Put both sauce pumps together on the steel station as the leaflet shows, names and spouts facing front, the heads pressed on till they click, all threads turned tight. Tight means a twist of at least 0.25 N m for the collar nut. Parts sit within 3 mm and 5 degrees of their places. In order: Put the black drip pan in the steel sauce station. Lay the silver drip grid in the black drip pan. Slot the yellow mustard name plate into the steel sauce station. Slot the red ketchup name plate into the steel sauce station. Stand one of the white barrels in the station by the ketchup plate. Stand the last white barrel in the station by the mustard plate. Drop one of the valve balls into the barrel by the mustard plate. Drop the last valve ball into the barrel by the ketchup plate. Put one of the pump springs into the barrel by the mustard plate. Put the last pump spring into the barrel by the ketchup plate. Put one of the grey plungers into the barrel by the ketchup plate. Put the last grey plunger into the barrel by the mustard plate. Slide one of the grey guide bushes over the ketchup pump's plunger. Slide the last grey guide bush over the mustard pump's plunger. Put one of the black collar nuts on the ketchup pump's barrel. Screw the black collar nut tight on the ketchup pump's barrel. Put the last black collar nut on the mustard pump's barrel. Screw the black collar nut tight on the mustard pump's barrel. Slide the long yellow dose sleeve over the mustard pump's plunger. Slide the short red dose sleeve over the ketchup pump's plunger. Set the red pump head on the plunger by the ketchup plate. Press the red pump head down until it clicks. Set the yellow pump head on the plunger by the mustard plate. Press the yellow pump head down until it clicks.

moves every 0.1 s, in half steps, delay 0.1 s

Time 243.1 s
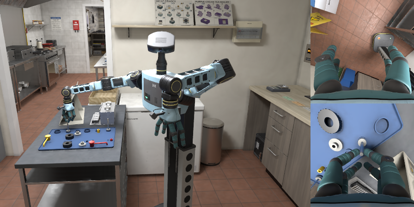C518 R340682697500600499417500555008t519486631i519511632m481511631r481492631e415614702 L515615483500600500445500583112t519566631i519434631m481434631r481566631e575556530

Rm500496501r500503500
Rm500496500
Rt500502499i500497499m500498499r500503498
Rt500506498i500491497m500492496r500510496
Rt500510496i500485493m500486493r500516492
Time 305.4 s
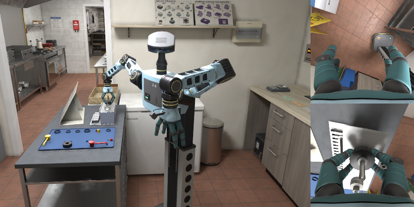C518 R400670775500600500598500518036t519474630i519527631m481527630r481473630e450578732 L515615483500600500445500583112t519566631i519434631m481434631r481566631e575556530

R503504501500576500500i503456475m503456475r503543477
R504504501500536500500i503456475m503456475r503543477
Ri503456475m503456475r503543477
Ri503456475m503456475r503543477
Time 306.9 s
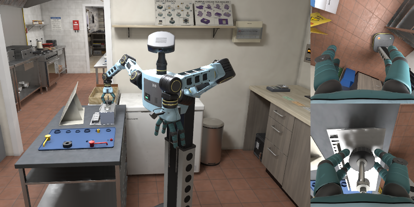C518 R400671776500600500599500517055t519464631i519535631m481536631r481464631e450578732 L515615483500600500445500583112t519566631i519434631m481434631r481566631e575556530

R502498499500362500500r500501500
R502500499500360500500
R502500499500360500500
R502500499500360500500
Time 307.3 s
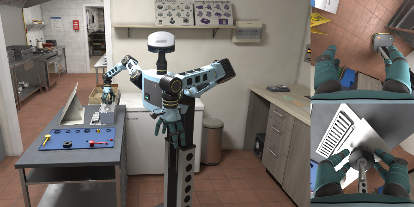C518 R400671776500600500559500581055t518464631i519535631m481536631r481464631e453580733 L515615483500600500445500583112t519566631i519434631m481434631r481566631e575556530

R502498499500362500500
R502498499500362500500
R502500499500362500500
R500500500500360500500
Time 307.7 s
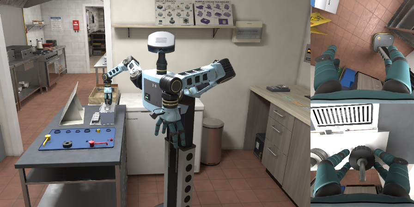C518 R400671776500600500484500599055t518464631i519535631m481536631r481464631e456582735 L515615483500600500445500583112t519566631i519434631m481434631r481566631e575556530

R502500499499360498500
R500498500500360500500
R502498499500360500500
R502498499500362500500
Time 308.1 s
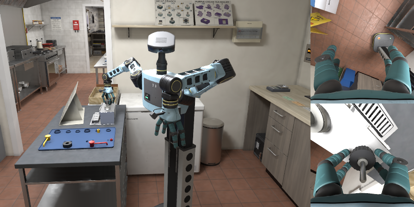C518 R400671776500600500419500558055t518464631i519535631m481536631r481464631e458585736 L515615483500600500445500583112t519566631i519434631m481434631r481566631e575556530

R502500499500362500500
R502500499500362500500
R500500500500360500500e503508501
R500500500502360499500
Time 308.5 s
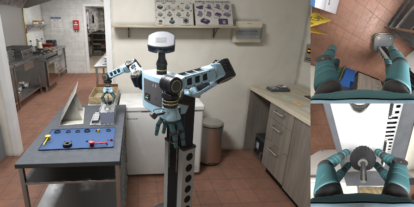C518 R400671776500600500401500484055t518464631i519535631m481536631r481464631e459587736 L515615483500600500445500583112t519566631i519434631m481434631r481566631e575556530

R500498500502360499500
R501498497502360499500
R502498499500360500500
R502500499500360500500
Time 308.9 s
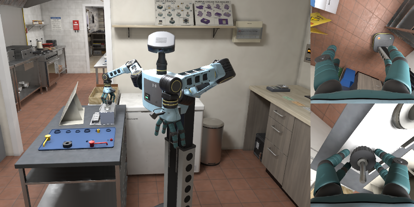C518 R400671776500600500442500419055t518464631i519535631m481536631r481464631e460588737 L515615483500600500445500583112t519566631i519434631m481434631r481566631e575556530

R502500499500368500500
R502500499500404500500
hold
hold
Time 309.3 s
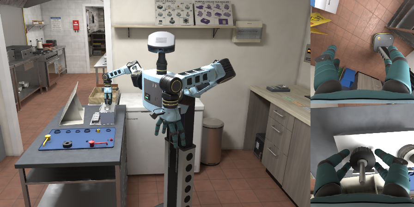C518 R400671776500600500511500401055t518464631i519535631m481536631r481464631e461590737 L515615483500600500445500583112t519566631i519434631m481434631r481566631e575556530

hold
hold
hold
Rt500512500i500488500m500488500r500512500
R502498499500508500500
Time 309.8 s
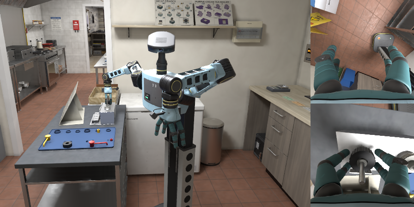C518 R400671776500600500519500402055t518464631i519535631m481536631r481464631e461591737 L515615483500600500445500583112t519566631i519434631m481434631r481566631e575556530

R502498499500546500500t500512500i500488500m500488500r500512500
R502498499500588500500t500504499i500493499m500492499r500508499
R500500500500620500500t500515495i500475491m500473491r500526491
R500500500500634500500t500526489i500459480m500458480r500541480
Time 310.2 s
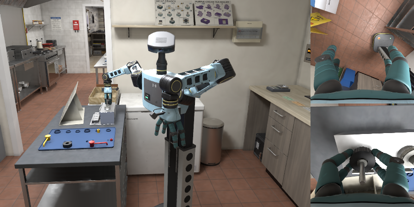C518 R400671776500600500500500400039t518473631i519529632m481530631r481471631e461590737 L515615483500600500444500583112t519566631i519434631m481434631r481566631e575556530

R500500500500638500500t500529487i500455475m500454475r500545475
R500498500500638500500m500455476r500544476
R501498502500638500500
R501498502500640500500
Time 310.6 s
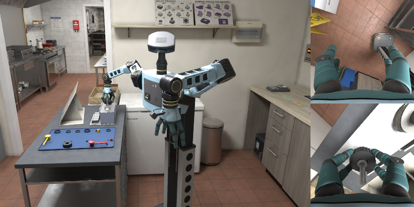C518 R400671775500600500431500428036t519475630i519527631m481528631r481473631e460589737 L515615483500600500445500583112t519566631i519434631m481434631r481566631e575556530

R501498502500640500500
R501498502500640500500
R501498502500640500500
R501498504500640500500
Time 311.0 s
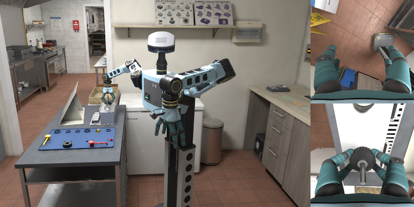C518 R400671775500600500400500498035t519475630i519527631m481528631r481473631e459587736 L515615483500600500444500583112t519566631i519434631m481434631r481566631e575556530

R503498503500640500500e487482494
R503498503500638500500
R503498503500638500500
R503498503500640500500
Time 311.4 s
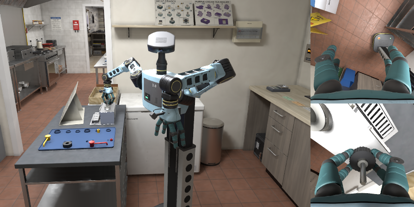C518 R400672775500600500428500569035t520475630i519527631m481528631r481473631e457584735 L515615483500600500444500583112t519566631i519434631m481434631r481566631e575556530

R503498503500640500500
R505498503500640500500
R505498503501640502500
R505498503501640502500
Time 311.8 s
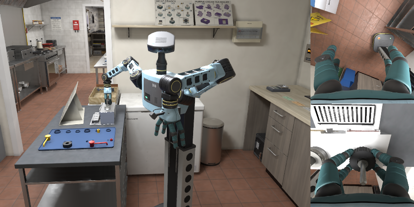C518 R400672775501600500497500600035t520475630i519527631m481528631r481473631e455582734 L515615483500600500444500583112t519566631i519434631m481434631r481566631e575556530

R505498503501640502500
R505498503500640500500
R504498501500638500500
R504498501500638500500
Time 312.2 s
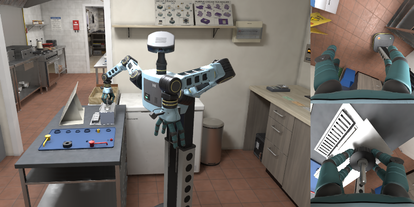C518 R400672775500600500569500572035t520475630i519527631m481528631r481473631e453580733 L515615483500600500445500583112t519566631i519434631m481434631r481566631e575556530

R504498501500638500500e479486488
R506498500500632500500
R504498501500596500500
R504498499501554502500
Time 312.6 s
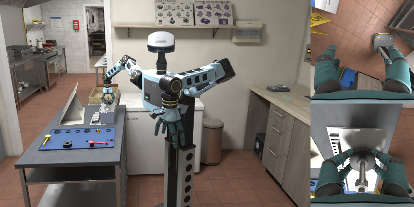C518 R400672776501600500600499504035t520475630i519527631m481528631r481473631e449578732 L515615483500600500445500583112t519566631i519434631m481434631r481566631e575556530

hold
Rt499524490i501459478m501458479r501541479
Rt499519494i501466485m501465485r501534485
R504498499502500499500t499523491i501462481m501461481r501538481
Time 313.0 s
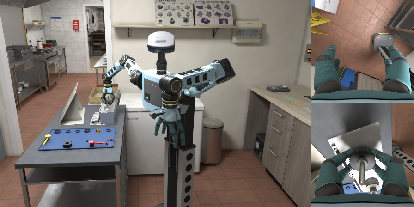C518 R400672776500600500598500480036t519475630i519527631m481528631r481473631e449578731 L515615483500600500445500583112t519566631i519434631m481434631r481566631e575556530

Rt499518494i501468486m501467486r501532486
Rt499520493i501466485m501465485r501535485
R504498499500500500500t499523492i501462482m501461482r501539482
Rt499526490i501458478m501458479r501542478
Rt499527489i501457476m501456477r501544476
Ri501457476m501456477r501544476
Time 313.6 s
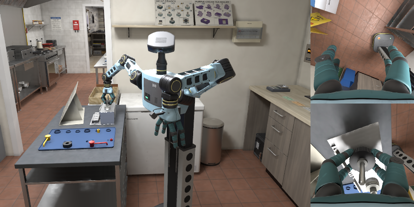C518 R400672776500600500598500480036t519475630i519526631m481528631r481473631e449578731 L515615483500600500445500583112t519566631i519434631m481434631r481566631e575556530

Rt499514496i501476492m501475492r501525492
R504498499500498500500t500500501i500501500m500501500r500499500
R504498499500494500500t500498500i500502500m500502500r500498500
R502498499500490500500t500496500i500504500m500504500r500496500
R502498499500466500500t500493500i500507500m500507500r500494500
R502498499500426500500t499492500i500508500m500507500r500494500
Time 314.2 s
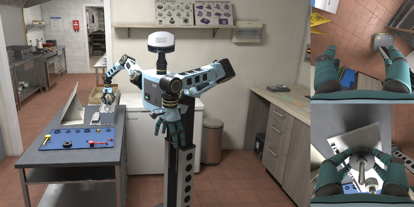C518 R400672776500600500598500483042t520471630i519529631m481530631r481469631e449578731 L515615483500600500445500583112t519566631i519434631m481434631r481566631e575556530

R502498499500390500500i500505500m500504500r500496500
R502500499500370500500t499498500
R502500499500364500500
R502500499500360500500
